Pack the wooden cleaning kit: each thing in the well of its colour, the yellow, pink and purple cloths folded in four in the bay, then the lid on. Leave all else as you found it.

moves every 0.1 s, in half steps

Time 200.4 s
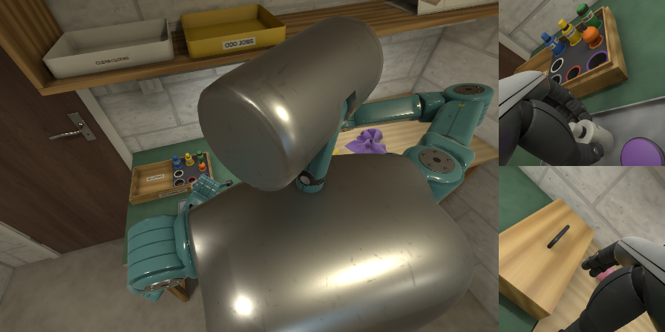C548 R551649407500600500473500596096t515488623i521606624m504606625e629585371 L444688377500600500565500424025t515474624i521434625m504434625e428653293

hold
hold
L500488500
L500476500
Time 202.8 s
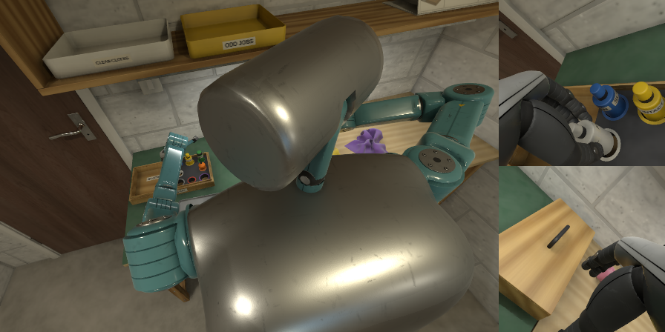C548 R551649407500600500473500596096t515488623i521606624m504606625e629585371 L408680416502600502587499451025t515474624i521434625m504434625e430637329

L500500500
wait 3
L500502500498500501500
L500504500
L501504502497500503500
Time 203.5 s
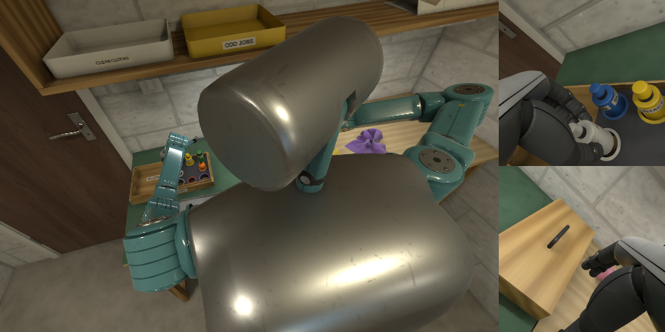C548 R551649407500600500473500596096t515488623i521606624m504606625e629585371 L408680416502600501587499451025t515474624i521434625m504434625e430637330

L499506502497500503500
L499508502498500501500
L500510500
L500510500
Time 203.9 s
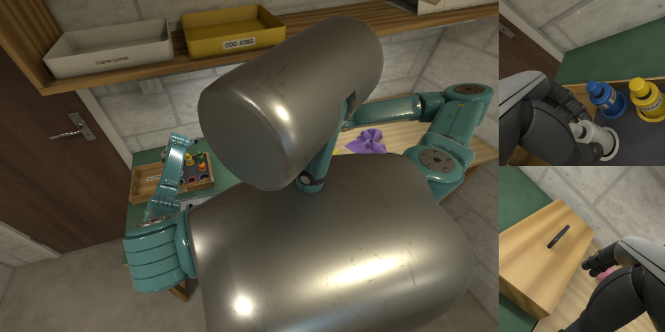C548 R551649407500600500473500596096t515488623i521606624m504606625e629585371 L408682416500600499587499451025t515474624i521434625m504434625e431636331

L500510500
L500512500
L500512500
L500512500
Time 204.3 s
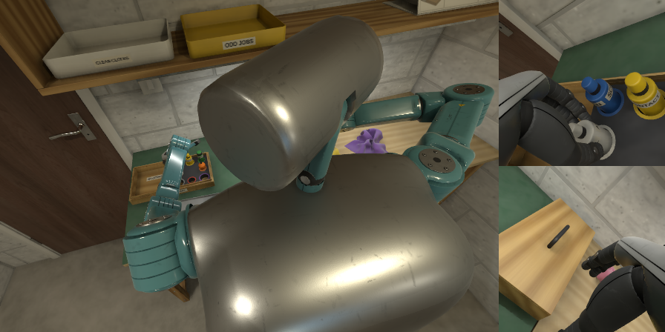C548 R551649407500600500473500596096t515488623i521606624m504606625e629585371 L408684416500600499587499451025t515474624i521434625m504434625e431637331

L502510501
L501512498
L500512500
L500512500
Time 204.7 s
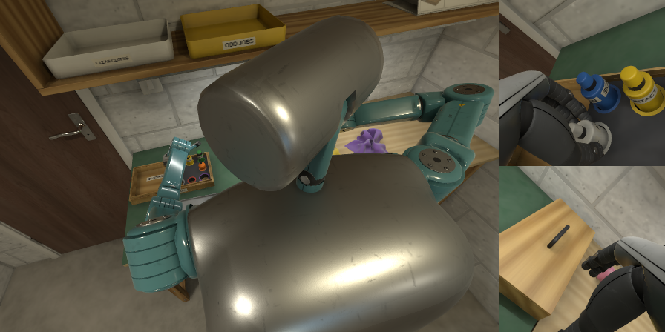C548 R551649407500600500473500596096t515488623i521606624m504606625e629585371 L408687416500600499587499451025t515474624i521434625m504434625e432637331

L500508500
L500506500
L500504500
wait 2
Lt500492498i500505499m500503499
Lt501500500i500501500m500501500
Lt500501500i500499500m500499500
Lt500501500i500498500m500498500
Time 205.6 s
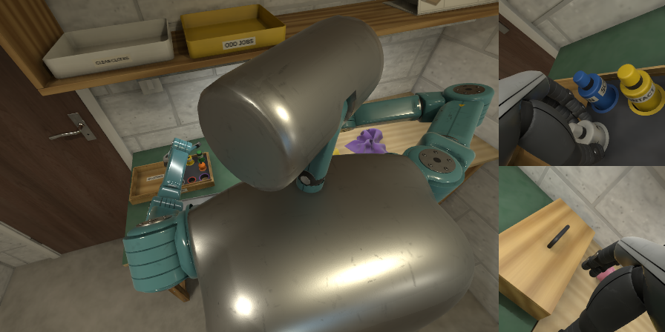C548 R551649407500600500473500596096t515488623i521606624m504606625e629585371 L408688416500600499587500451027t515476624i521434625m504434626e432637331

Lt500502500i500497500m500497500
Lt500502500i500497500m500497500
Lt500507500i500493500m500492500
Lt500505500
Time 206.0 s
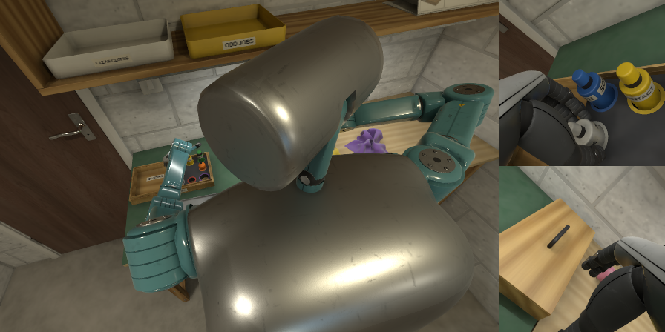C548 R551649407500600500473500596096t515488623i521606624m504606625e629585371 L408688416500600499587499451034t515479624i521430625m504430626e432637331

hold
hold
hold
hold
L500486500
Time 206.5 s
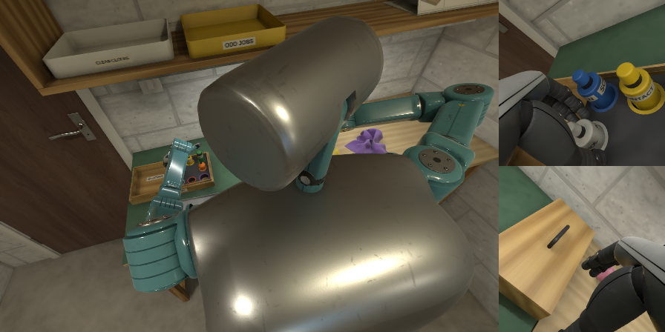C548 R551649407500600500473500596096t515488623i521606624m504606625e629585371 L408688416500600499587499451042t515482624i521425625m504424626e432637331

L500470500e485494500
L500452500
L503442497i500499500m500499500
L526450488500506500500
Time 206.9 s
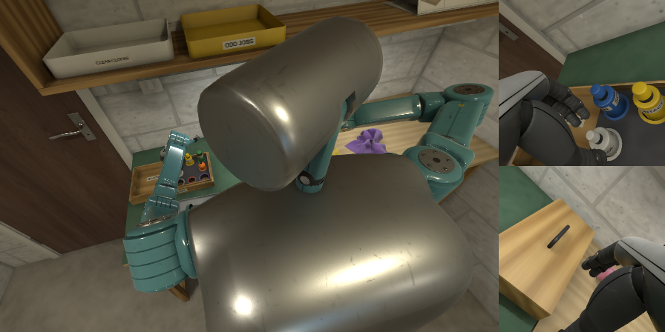C548 R551649407500600500473500596096t515488623i521606624m504606625e629585371 L409677416500600499587500451043t515482624i521425625m504424626e429636330

L551466479500512500500i500499500
L570486469498516499500
L580500463498518499500
L586506463500518500500
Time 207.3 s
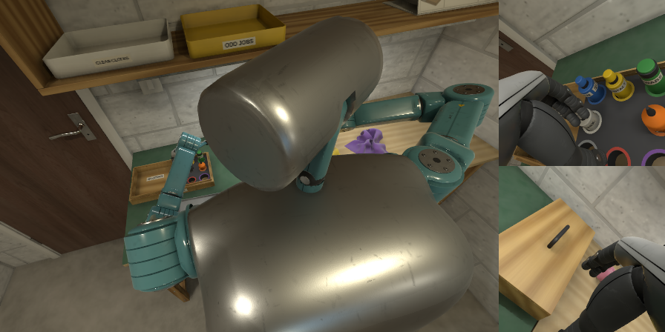C548 R551649407500600500473500596096t515488623i521606624m504606625e629585371 L425675409500600499580500440043t515482624i521424625m504423626e430641325

L586506463500518500500
L586506463500520500500
L586506463500520500500e514520477
L586506463498518499500
